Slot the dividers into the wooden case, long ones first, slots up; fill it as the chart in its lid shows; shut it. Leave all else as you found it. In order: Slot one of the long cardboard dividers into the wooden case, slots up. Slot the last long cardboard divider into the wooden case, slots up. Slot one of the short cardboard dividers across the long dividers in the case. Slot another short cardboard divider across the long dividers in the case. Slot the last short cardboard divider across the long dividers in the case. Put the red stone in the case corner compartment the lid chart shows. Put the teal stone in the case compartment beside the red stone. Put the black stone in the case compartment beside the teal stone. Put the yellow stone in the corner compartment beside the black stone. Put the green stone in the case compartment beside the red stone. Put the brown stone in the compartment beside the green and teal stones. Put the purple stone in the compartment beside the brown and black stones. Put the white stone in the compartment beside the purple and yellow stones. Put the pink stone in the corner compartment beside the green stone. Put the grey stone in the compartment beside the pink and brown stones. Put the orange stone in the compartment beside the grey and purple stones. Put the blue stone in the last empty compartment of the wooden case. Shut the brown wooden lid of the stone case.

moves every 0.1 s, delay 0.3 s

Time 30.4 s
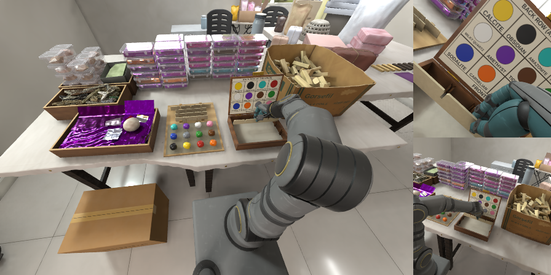C551 R560613371493599510492490599000t512536604i520544604m505545604e539543273

hold
R500503500500500499500
hold
hold
hold
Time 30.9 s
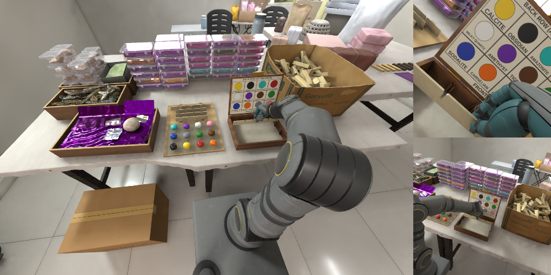C551 R560614371494599510492490599000t512536604i520544604m505545604e539543273

R500500501500500501500
hold
R500500501499501502500
hold
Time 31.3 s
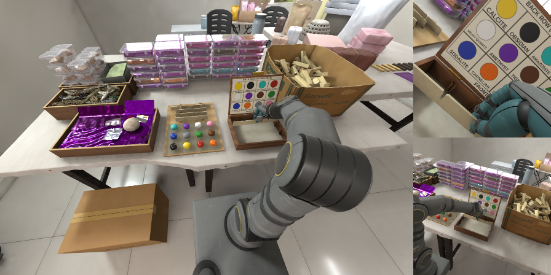C552 R562618368495599510493490599000t512536604i520544604m505545604e541548270

hold
R500500500500500500500
hold
hold
